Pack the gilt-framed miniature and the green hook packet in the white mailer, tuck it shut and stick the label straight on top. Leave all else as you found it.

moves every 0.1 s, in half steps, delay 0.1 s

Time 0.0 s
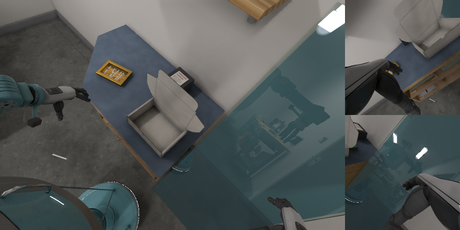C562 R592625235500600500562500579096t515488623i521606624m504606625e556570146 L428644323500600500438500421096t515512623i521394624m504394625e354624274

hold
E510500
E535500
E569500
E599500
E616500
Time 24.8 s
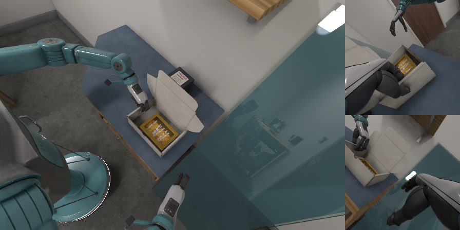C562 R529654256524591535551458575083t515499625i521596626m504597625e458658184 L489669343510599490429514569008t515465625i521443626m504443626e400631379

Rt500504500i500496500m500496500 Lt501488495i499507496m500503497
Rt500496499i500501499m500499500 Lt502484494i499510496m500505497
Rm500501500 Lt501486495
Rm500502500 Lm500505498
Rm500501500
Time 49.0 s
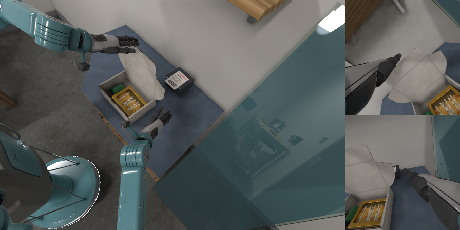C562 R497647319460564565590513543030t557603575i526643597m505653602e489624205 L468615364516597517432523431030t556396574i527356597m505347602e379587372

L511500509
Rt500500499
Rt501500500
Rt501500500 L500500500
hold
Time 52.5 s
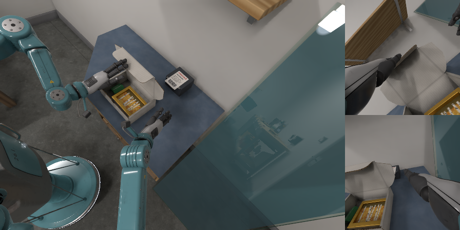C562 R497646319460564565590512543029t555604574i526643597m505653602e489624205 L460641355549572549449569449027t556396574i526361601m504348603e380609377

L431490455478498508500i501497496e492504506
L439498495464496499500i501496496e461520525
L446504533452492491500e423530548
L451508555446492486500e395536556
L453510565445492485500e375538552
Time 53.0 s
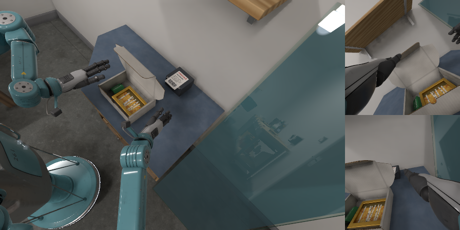C562 R497646319460564565590512543029t555604574i526643597m505653602e489624205 L443640351548584526450550429030t556396574i527356597m504347602e366614385

L452512566446492483500e363536541
L452510566445492482500e357538526
L452512566445492482500
L452514566445492482500
L453514565446492483500
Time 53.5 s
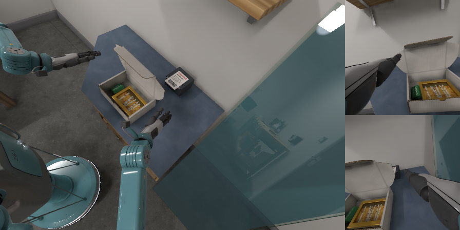C562 R497647319460564565590513543029t555604574i526643597m505653602e489624205 L431643367560579487461515409030t556396574i527356597m504347602e329623391

R508500509500498500500 L472514568451496487500
R519502524500494500500 L499512575462504489500
R533506544500490500500 L537512589477514493500
R546506560500486500500 L569514598491522498500e543500511
R548506570500484500500 L589514593498526499500e576502515
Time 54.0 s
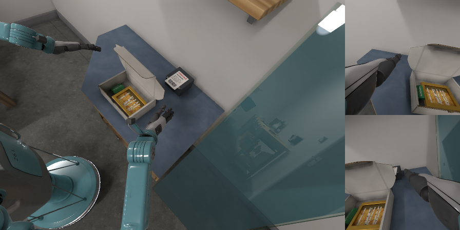C562 R501647325456564563587513547029t555604574i526643597m505653602e492627214 L431646386565564460458486410030t556396574i527356597m504347602e319623389

R544508574500484500500 L592514580501526498500e595504512
R532510577500484500500 L590514555503524500500
R519512579501482498500 L586514528503520500500
R512514578501482498500 L583516513503518500500
R511514577501484498500 L582514509503516500500
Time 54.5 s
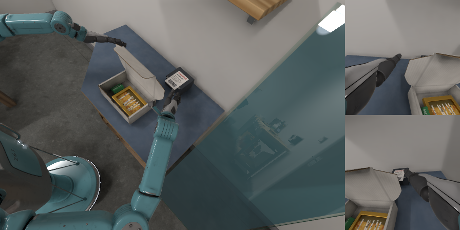C562 R510650345446564555578513561029t555604574i526644597m505653602e493630238 L453649401555564446439486422030t556396574i527356597m504347602e344625390

R507512563500488500500 L567512504503514500500
R505508544498492499500 L547510500503510500500
R502502523 L524504499
R501500508501500498500
hold
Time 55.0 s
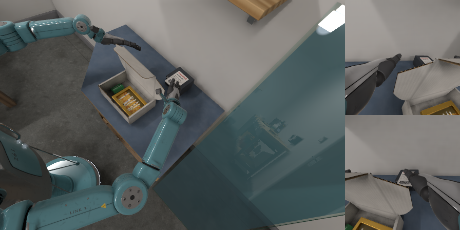C562 R511652357442564550572513568029t555604574i526644597m505653602e490629252 L466652403551564442433488427030t556396574i527356597m504347602e357626387

L501500498
hold
R491502495 L496502489
R478506489 L491506477
R468508486 L487508466
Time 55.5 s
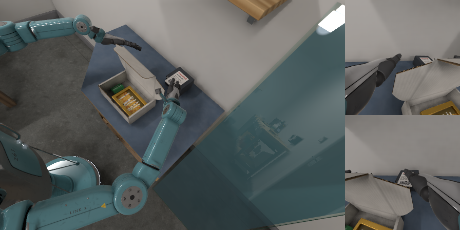C562 R510652357442564550572512568029t555604574i526644597m505653602e491630249 L465652401551564443433488427030t556396574i527356597m504347602e355626388

R463508485500504500500 L485508461500498500500
R465510486499516502500 L487512466499484502500e468492510
R472514490499530502500e508498460 L491514474499468502500
R477514496500540500500 L497512476500458500500
R478510505498546499500 L505510475500456500500
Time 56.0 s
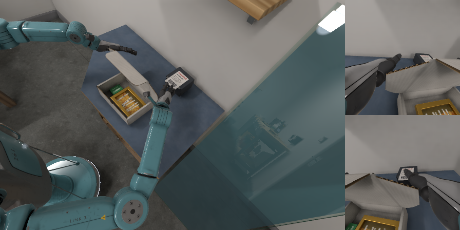C562 R502655353450564558582513556029t555604574i526644597m505653602e492631240 L462655394559564451445487418030t556396574i527356597m504347602e347626389

R477506512500540500500 L514506478500460500500
R471504522501528498500 L525504471500472500500
R475506526498518499500 L528504474502482501500
R482502521498510499500 L520502480503490503500
R486502514 L516504485
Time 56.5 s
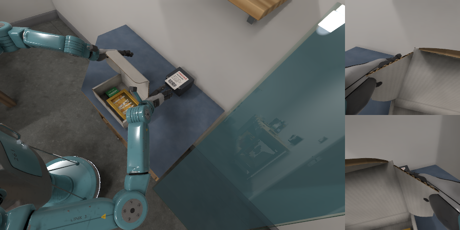C562 R498656357467564570593513533029t555604574i526644597m504653602e491634242 L465655390570563467467487406030t556396574i527356597m504347602e351629388

hold
Lt499500500
hold
Rt499501500
hold
R505500497t500501500 L495500506t499500500
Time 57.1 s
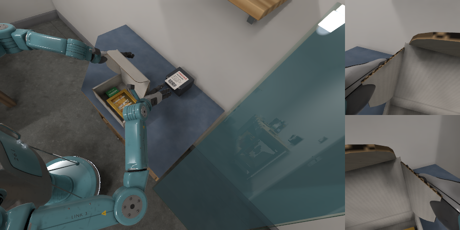C562 R497656358468563570594513532029t555604574i526644597m504653602e491635244 L467656388570564468469487406030t555396574i527356597m504347602e353629387

R514500486 L484500515
R522500474498502499500t501500500 L473500522t501500500
R524500465 L467500524
R523498457498498499500t495502501 L457498523500502500500
R523494448498494499500t496501500 L446494520500506500500e444486510
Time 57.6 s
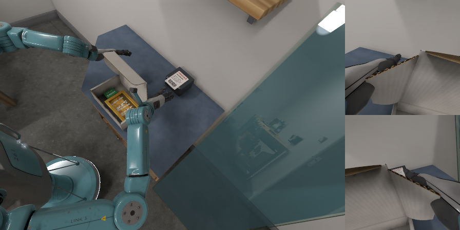C562 R501656352468564570594513531029t556604574i526644597m504653602e492634237 L461656392570564468469487406030t555396574i527356597m504347602e346629389

R515480429500482500500t497501500 L427480512500518500500e422472512
R508464407499466502500t502499500 L408462503500532500500
R504460412500464500500t503499500 L413462500500534500500
R502468436500472500500 L438470500500526500500
R501484464500484500500 L467484498500516500500
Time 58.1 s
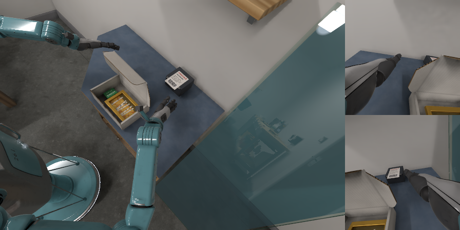C562 R503649332455565561585512551029t555604574i526644597m504653602e492627217 L441649394562564455451488414030t556396574i527356597m504347602e325621391

Re499490486 L487494500
hold
hold
hold
hold
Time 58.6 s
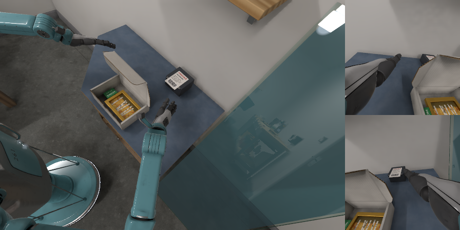C562 R503648329452564559583512555029t555604574i526644597m504653602e492625216 L438648394560564452447488416030t556396574i527356597m504347602e323621390

hold
R502502501
hold
R500502500
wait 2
R494502508499496502500 L510504495500504500500
R490506521499492502500 L522506492500510500500
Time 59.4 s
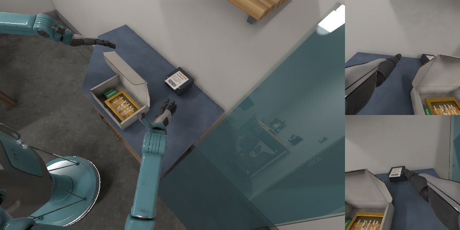C562 R503648329451565559583512555029t555604574i526644597m504653602e492626217 L438648394560564452446488416030t556396574i527356597m504347602e324621391

R497510544500488500500 L544510498500514500500
R504512564500486500500 L563512506500514500500
R507514572500484500500 L572514508500516500500
R507512569501486498500 L569512508500516500500
R506508552501490498500 L552508507500510500500
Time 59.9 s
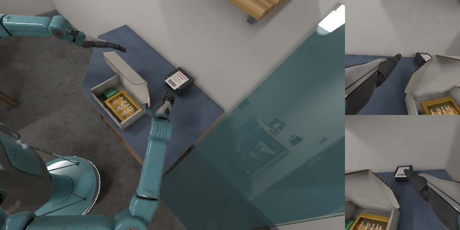C562 R503651343444564552575513565029t555604574i526644597m504653602e493629234 L452651394553564444436487425030t556396574i527356597m504347602e341624391

R504504535500494500500 L535506506500506500500
R501502517 L516502503
R500500506
R501500498501500498500
hold
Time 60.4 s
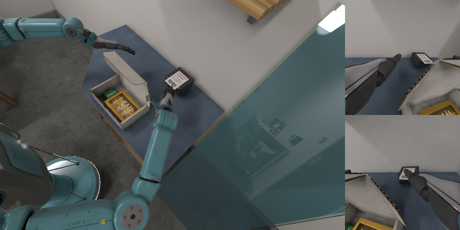C562 R504652349442564550572513568029t555604574i526644597m504653602e493630239 L458652394550564442432487427030t556396574i527356597m504347602e346624390

R500500500
hold
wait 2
R500498500
hold
hold
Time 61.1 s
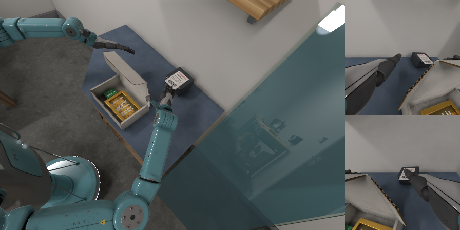C562 R504652349442565550572512568029t555604574i526644597m504653602e493630239 L458652394550564442433487427030t556396574i527356597m504347602e346624390

hold
R487502494 L495504488
R472506490e502496479 L489506473
R463508485500502500500 L486508464500498500500
R463508485500506500500 L485508461500494500500e476494503
R469514487499520502500 L487514468500480500500
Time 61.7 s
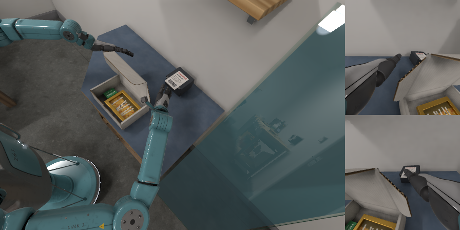C562 R499652347443565550573512567029t555604574i526644597m504653602e493629236 L456653390551564442433487427030t556396574i527356597m504347602e343625390

R478514492499536502500 L494512476500464500500
R480512499500544500500 L498510480500456500500
R479508506500544500500 L507508480500456500500
R477504515502536501500 L517504477500464500500
R478502520502526501500 L522502477500474500500
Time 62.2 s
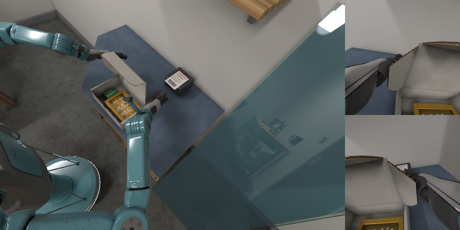C562 R493656347462565566591513540029t555604574i526644597m504653602e492633233 L456656383567564462461487409030t555396574i527356597m504347602e343628390

R480502520500514500500 L520502480500486500500
R483504517498506499500 L517502483500494500500
L511502491
R495502506
hold
